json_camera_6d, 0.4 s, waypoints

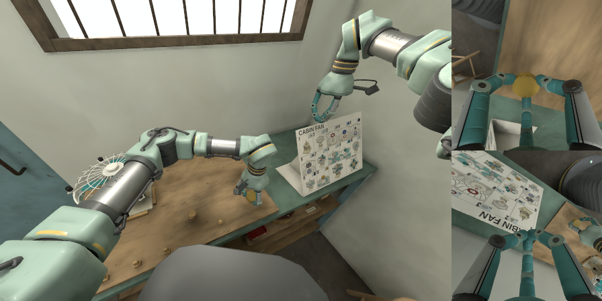R 343 -117 539, 0 76 64, -92 25 -29, 0, tips 0 -6 146, 7 5 147, -6 6 147. L 102 177 590, 1 76 65, -96 -18 23, 38, tips 0 25 146, 24 -15 146, -23 -14 146. Base. Camera 593, 0 -76 -64
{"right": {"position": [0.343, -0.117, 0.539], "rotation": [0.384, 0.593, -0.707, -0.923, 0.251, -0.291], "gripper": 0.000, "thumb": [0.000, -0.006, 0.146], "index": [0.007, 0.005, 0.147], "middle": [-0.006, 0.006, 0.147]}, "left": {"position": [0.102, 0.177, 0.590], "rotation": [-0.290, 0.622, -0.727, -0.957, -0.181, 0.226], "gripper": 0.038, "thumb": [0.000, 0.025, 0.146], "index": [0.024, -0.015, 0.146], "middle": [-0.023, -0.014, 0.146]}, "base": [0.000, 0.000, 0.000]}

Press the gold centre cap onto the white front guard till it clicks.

{"right": {"position": [0.342, -0.117, 0.539], "rotation": [0.384, 0.593, -0.708, -0.923, 0.252, -0.290], "gripper": 0.000, "thumb": [0.000, -0.002, 0.144], "index": [0.001, 0.002, 0.144], "middle": [-0.001, 0.003, 0.144]}, "left": {"position": [-0.041, 0.112, 0.540], "rotation": [-0.290, 0.618, -0.731, -0.957, -0.183, 0.225], "gripper": 0.023, "thumb": [0.000, 0.000, 0.133], "index": [-0.008, 0.004, 0.126], "middle": [0.008, 0.005, 0.125]}, "base": [0.000, 0.000, 0.000]}
